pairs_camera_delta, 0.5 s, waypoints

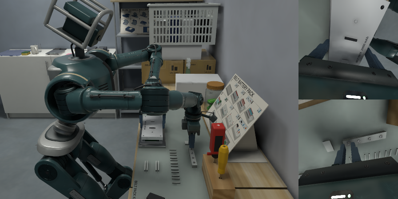R 185 193 1073, 2 93 37, -3 38 -93, 16. L 16 129 1213, 0 92 38, -100 -1 3, 98. Base. Camera 643, -1 -92 -38

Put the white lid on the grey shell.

R: position x=+0 y=+0 z=+0 | L: position x=+0 y=+6 z=+0 rotation rx=+0.0 ry=-0.3 rz=+0.0 grip=-7
